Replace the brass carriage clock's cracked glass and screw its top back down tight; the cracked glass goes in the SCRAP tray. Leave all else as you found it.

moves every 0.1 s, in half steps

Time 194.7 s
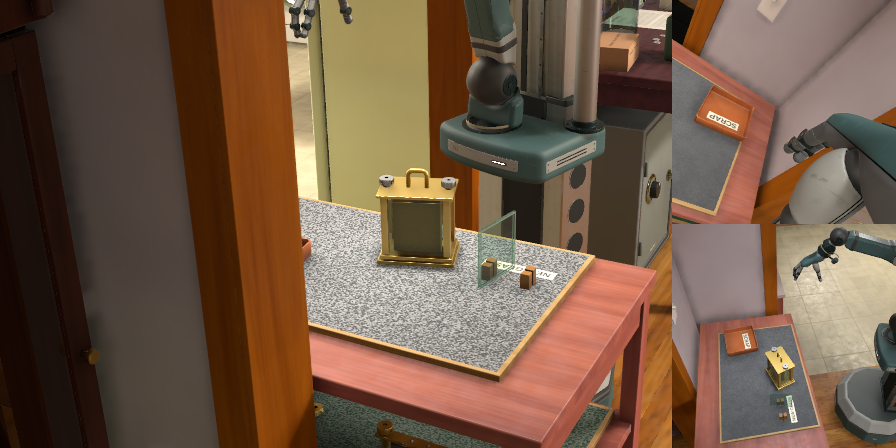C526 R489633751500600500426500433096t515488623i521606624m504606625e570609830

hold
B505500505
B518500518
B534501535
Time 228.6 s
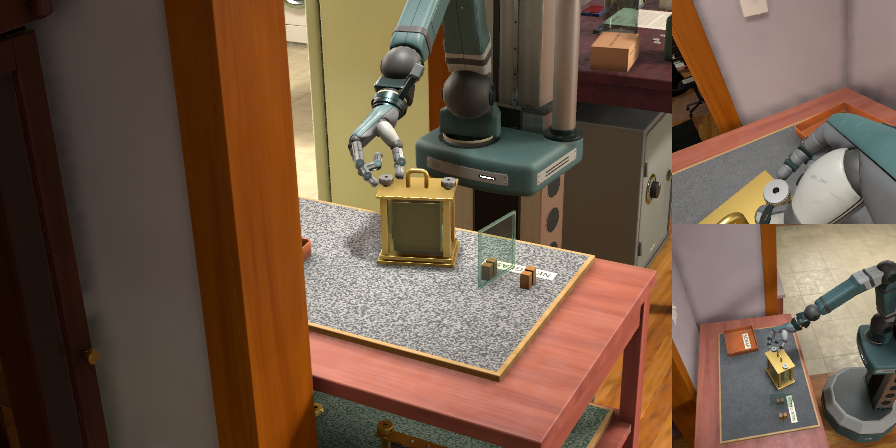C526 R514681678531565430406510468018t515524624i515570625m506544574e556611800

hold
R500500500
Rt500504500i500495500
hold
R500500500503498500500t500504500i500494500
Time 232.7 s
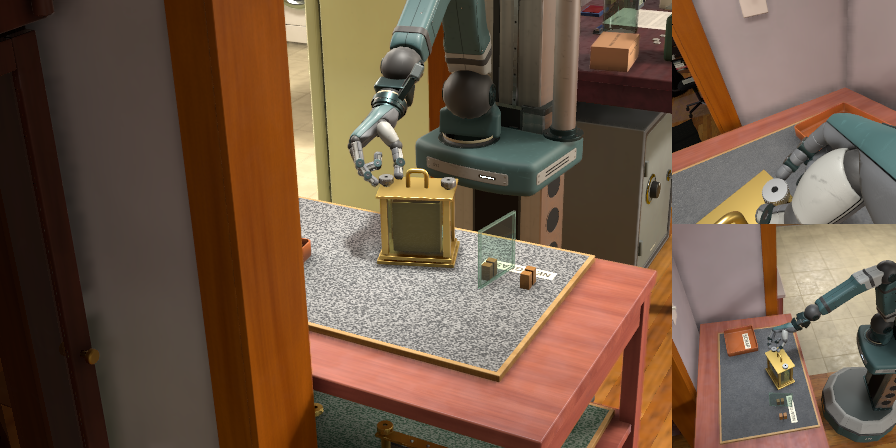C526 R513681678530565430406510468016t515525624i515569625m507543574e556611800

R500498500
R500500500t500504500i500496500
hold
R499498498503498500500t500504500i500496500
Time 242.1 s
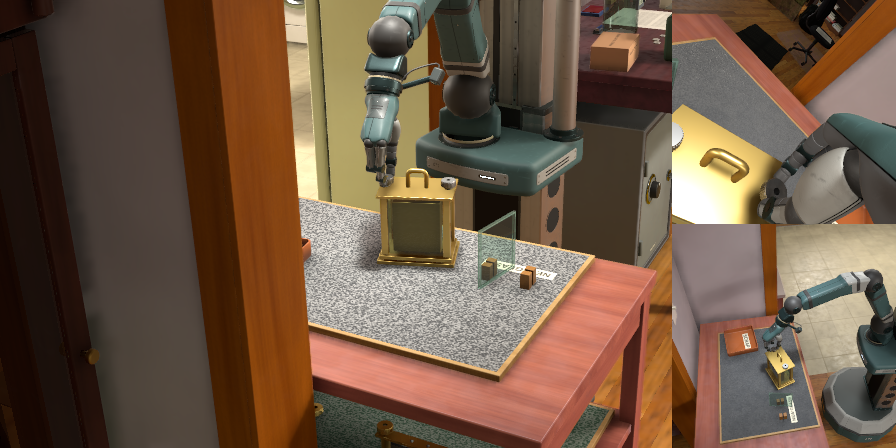C526 R514680677501600510468509406008t516530625i516564625m507543568e551617784

R513500500511404556500m500500497
R514502501504410557500
R511502504496428551500m500500497
R508504503493448541500
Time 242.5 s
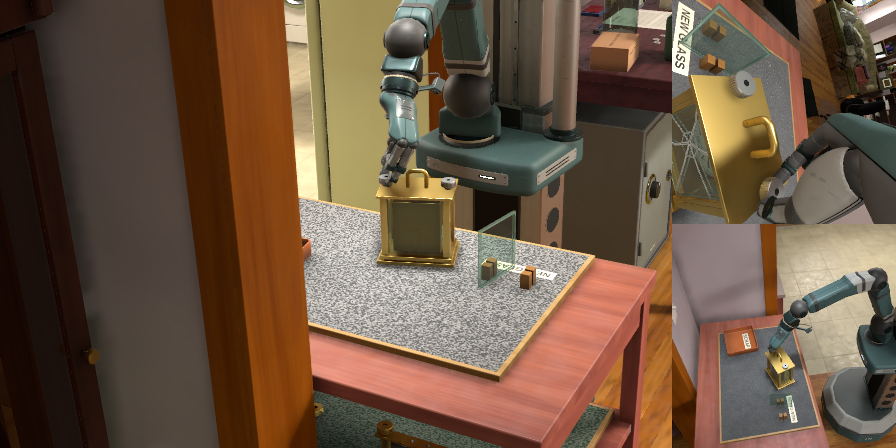C526 R514680677459591500522510403008t516530625i516564625m507543565e553615787

R504502502495472522500
R503500500499490508500t500516495m500501499
hold
hold
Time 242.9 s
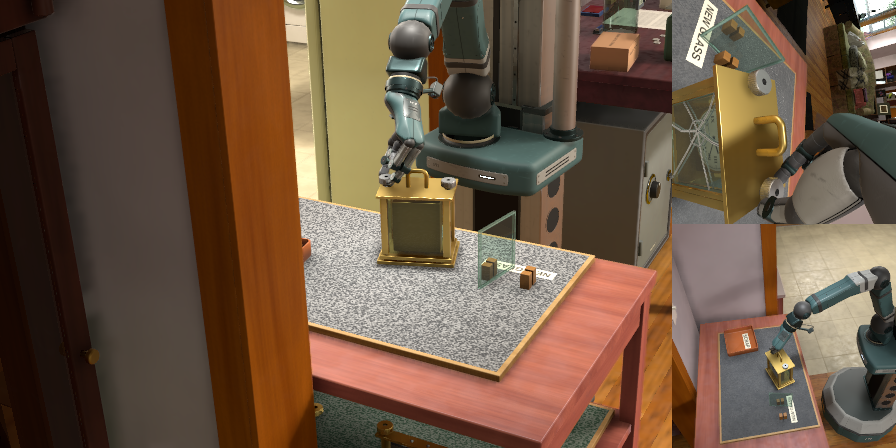C526 R515680678453588495530511405009t516530625i516563625m507544563e555614789

R499500498500506494500t500512496i501491497m500501499
R497500497502514487500t500504499i500497499m499500500
R495498494505534472500t500499500i500501500m500499500
R492498494506556458500t500497500i500504500
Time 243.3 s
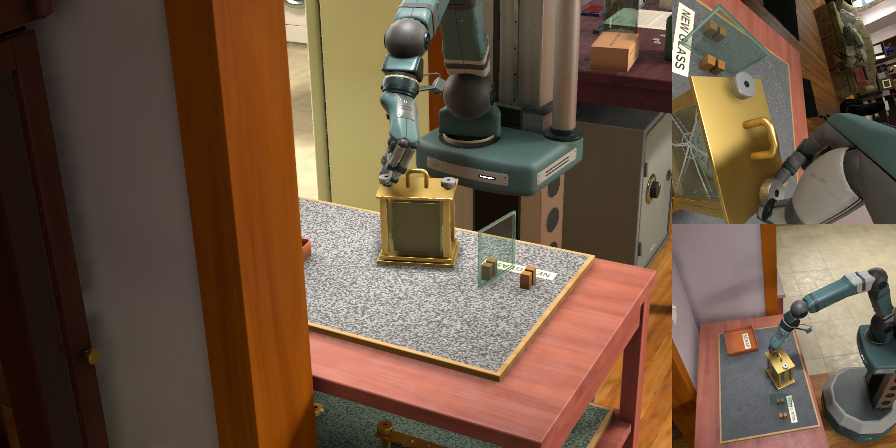C526 R515680677466594505513510401011t515528625i516564625m506544563e554615787

R489498496502572451500t501497500i500505501
R489498499497580450500i500503501
R489498502488586452500i500499500
R488500505479590452500t500498500i500499500m500500504
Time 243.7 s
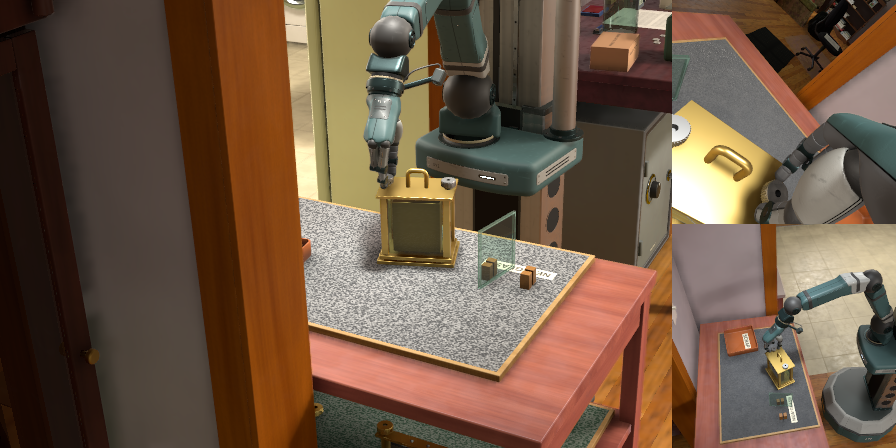C526 R514680677508599507458510410015t516526625i516567625m507544563e551618783

R489502509471590454500i500501500m500500506
R492502512462588453500t499499499m500500508
R493504514451584455500m499500506
R495506515439576457500m499500504
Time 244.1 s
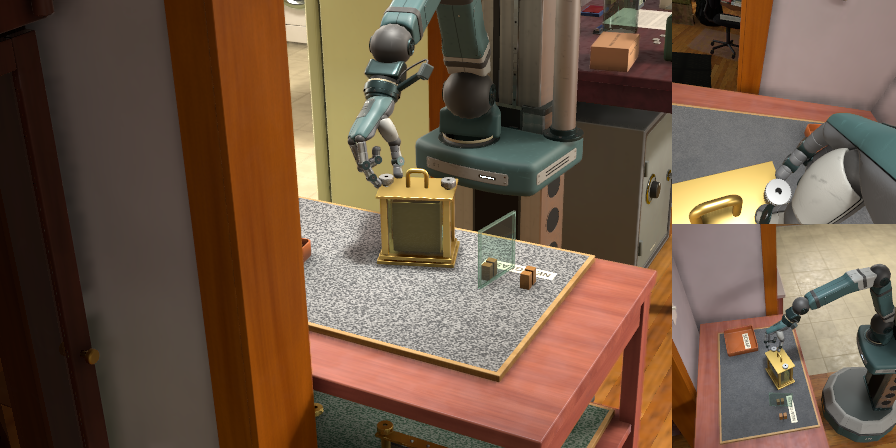C526 R514681677532587463415509449016t515524624i516569625m506543572e553614792

R497506515439558466500
R500506513447540475500i499500500m500500502
R500504506467522486500
R498502501
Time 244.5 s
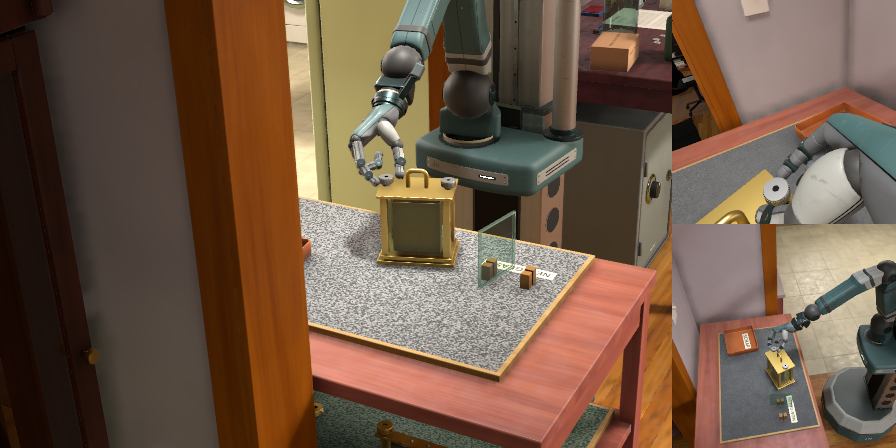C526 R514681678531565430406511468017t515524624i515569626m506543574e556611800

hold
R500500500500500500500
hold
Rt500504500i500494500
R497498500
R497498500503500500500i500494500
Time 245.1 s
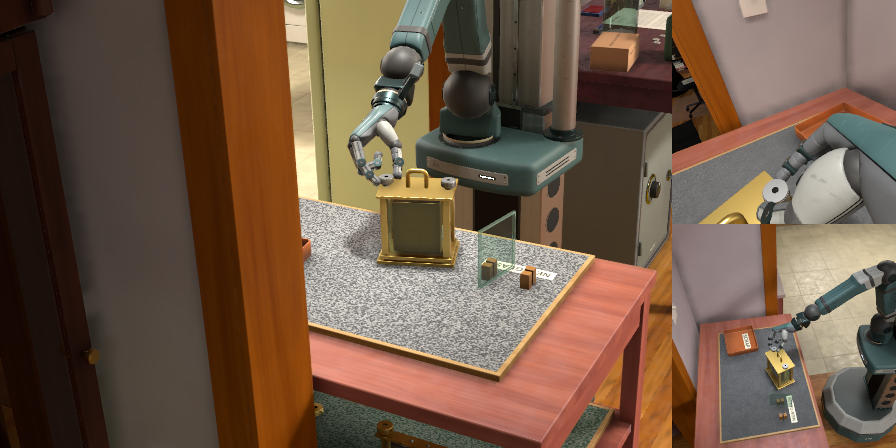C526 R513681678530565430406511469012t515527624i515565626m506543574e556611800

R500498500504498502500t500503500i500499499
R502498499510494505500t500501500i501496499
R500496494526482512500t500506499i501490498m500500498
R499494490547468521500t501511497i502485496m500500497
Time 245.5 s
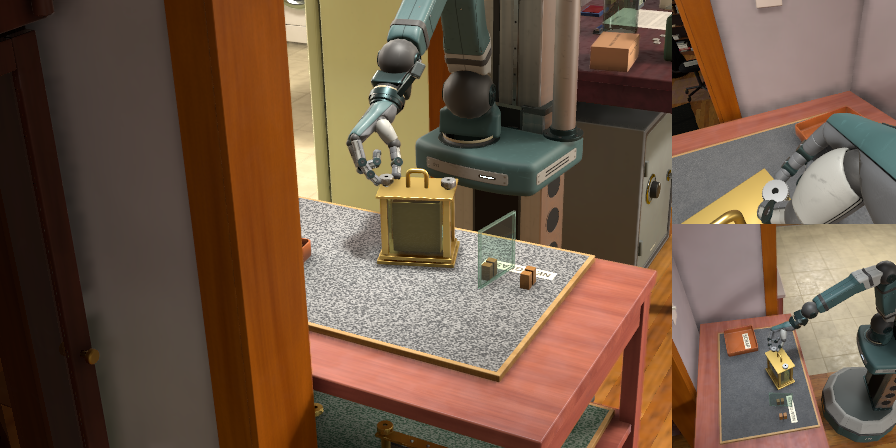C526 R513681678532576443408510461010t515528624i515563626m506543573e556611799

R501494486559446531500t501513496i502484495m500500497
R504494486561428540500t501514496i502484495m500500497
R507494486552416545500m500500497
R509496489542408548500m500500497
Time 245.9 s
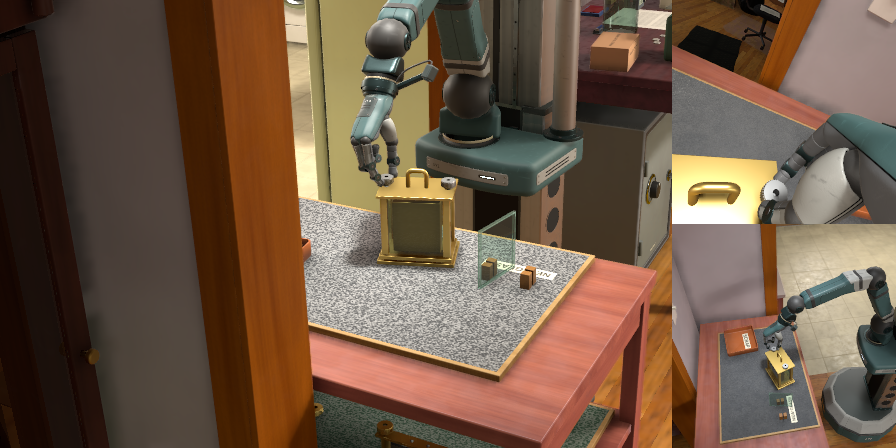C526 R513680677521598495438509422009t515529624i515562625m506544569e551615787

R512498492532402552500m500500497
R513500497522402553500
R514500501511406556500i502486495m500500497
R514502504504410557500
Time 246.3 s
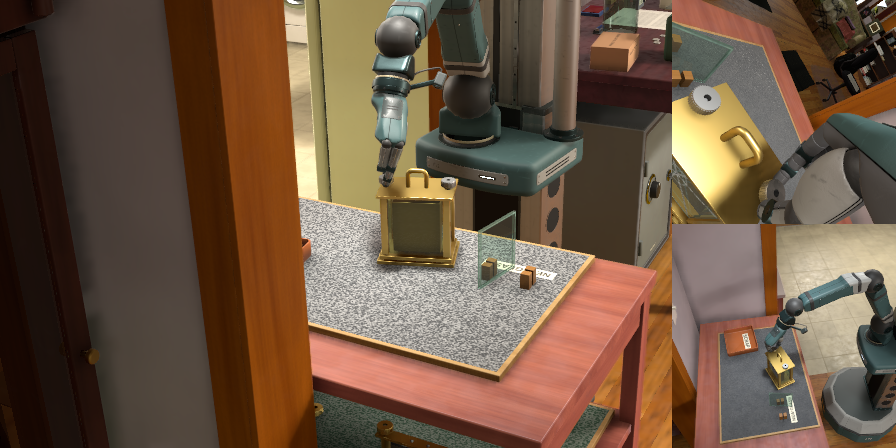C526 R514680677477597509500509400009t515529624i515562625m506544566e552617784

R511502506499428551500m500500497
R508504506494448539500
R504502505494472524500
Rt501514496m500501499
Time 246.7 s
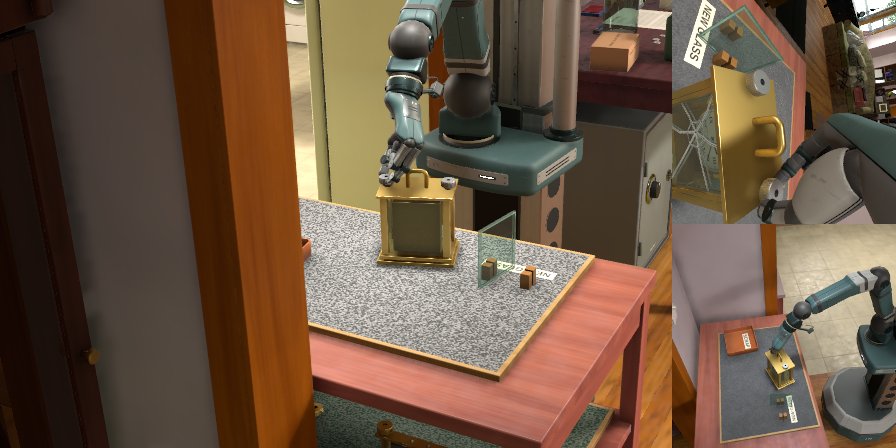C526 R515680677453588495529510405009t516529624i515562625m506544564e555614789

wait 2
R500500500500500500500
Rt501511497i502489497
R498500501502506496500t500504499i500496499
R497500500502514487500t500499500i500501500
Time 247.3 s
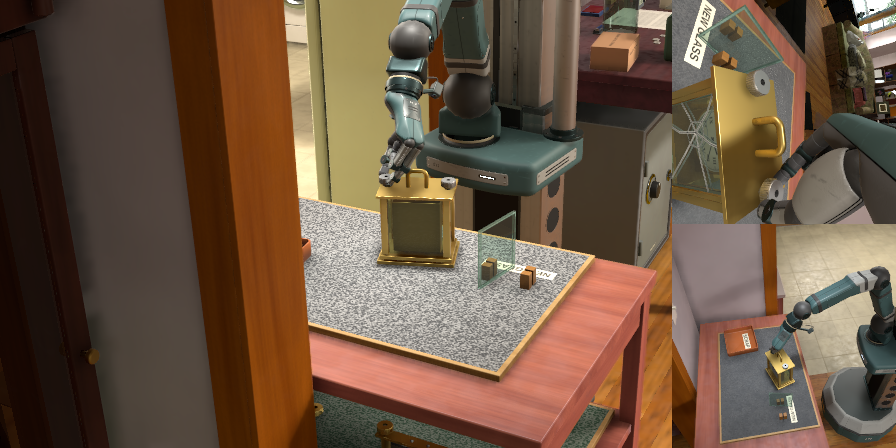C526 R515680677453588495529510405010t516529624i515562625m506545563e554614789

R495500497505534472500t500497500i500503500
R490498495506554458500t500496500i500503500
R488498495502570451500
R489498499497580450500t500499500i500503500m500500502
